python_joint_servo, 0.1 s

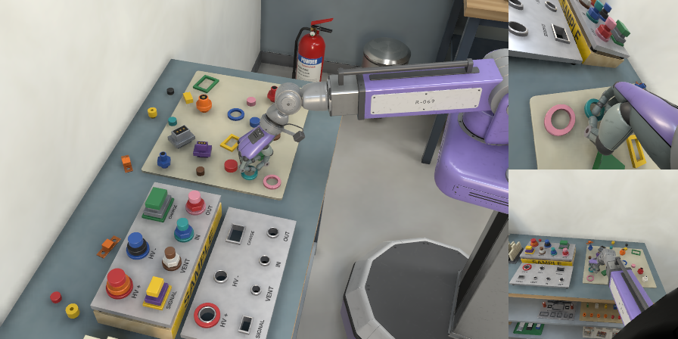R joints -20 83 48 17 -54 -33, 598 263 23, -5 -6 -100, 68 73 -8, 0, tips 18 38 104, 19 55 103, 7 34 79, -8 30 71, -17 31 63. Torso joints 696. Base. Camera 230 1204 1086, 25 -64 -72, -93 -38 1
arm.servo_j([-0.355, 1.450, 0.048, 0.299, -0.950, -0.580])
arm.gripper.move(0.000)
arm.move_thumb(0.018, 0.038, 0.104)
arm.move_index(0.019, 0.055, 0.103)
arm.move_middle(0.007, 0.034, 0.079)
arm.move_ring(-0.008, 0.030, 0.071)
arm.move_little(-0.017, 0.031, 0.063)
torso.move(0.696)
base.move(0.000, 0.000, 0.000)

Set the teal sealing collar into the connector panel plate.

arm.servo_j([-0.397, 1.486, 0.043, 0.268, -0.972, -0.519])
arm.move_thumb(0.018, 0.041, 0.102)
arm.move_index(0.019, 0.054, 0.102)
arm.move_middle(0.006, 0.033, 0.078)
arm.move_ring(-0.008, 0.029, 0.070)
